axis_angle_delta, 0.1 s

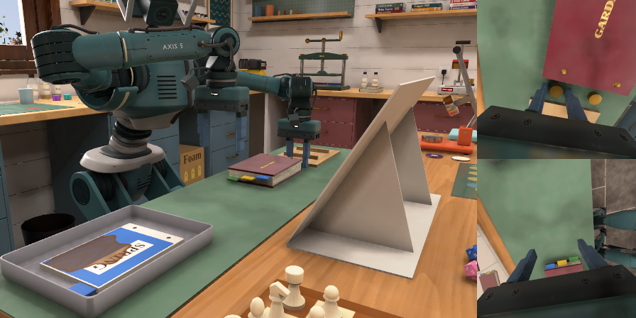R 417 -232 122, 0 1 -100, -100 1 0, 80. L 465 96 16, 0 1 -100, -100 1 0, 35. Base. Camera 871 -941 291, -49 84 -23, 86 50 1

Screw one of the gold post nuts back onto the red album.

right position: 0.0 0.0 0.0
left position: 0.0 -0.1 0.0; rotation: -0.13 -0.90 -0.41 0.1; gripper: 1.6
